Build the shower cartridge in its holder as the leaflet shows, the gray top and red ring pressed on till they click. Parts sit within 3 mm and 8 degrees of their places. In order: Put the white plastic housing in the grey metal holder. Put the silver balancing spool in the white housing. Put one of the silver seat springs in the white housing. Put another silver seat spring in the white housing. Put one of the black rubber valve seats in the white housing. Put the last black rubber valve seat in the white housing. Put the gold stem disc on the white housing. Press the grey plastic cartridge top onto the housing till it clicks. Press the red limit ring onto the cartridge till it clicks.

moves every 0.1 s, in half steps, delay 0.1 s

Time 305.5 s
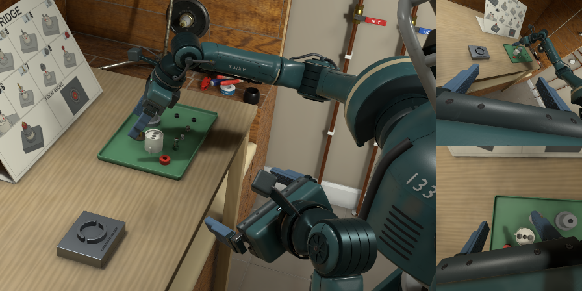C535 R471701546452588500501500600082e569670555 L519647422457539581574465557110e548692342

R503500503
R519500512500504500500
R537500522500508500500
R551508529500514500500e551486517
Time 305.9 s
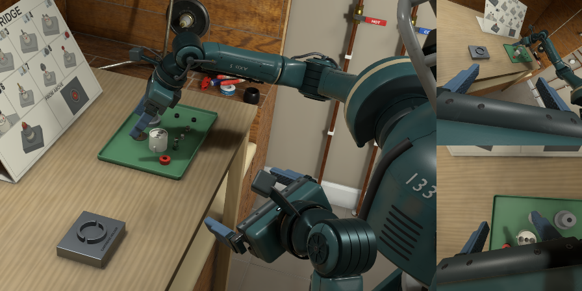C535 R473702548452588501503500600082e574667557 L519647422457539581574465557110e548692342

R553516530499520497500e552502508
R539524523499518497500
R519526512501512498500
R505518504
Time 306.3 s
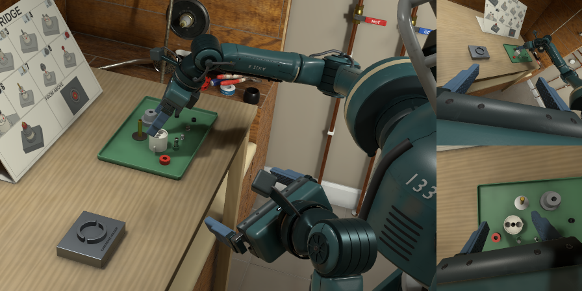C535 R482705553453588507515500599082e582669558 L519647422457539581574465557110e548692342

hold
hold
hold
R501512498500500500488
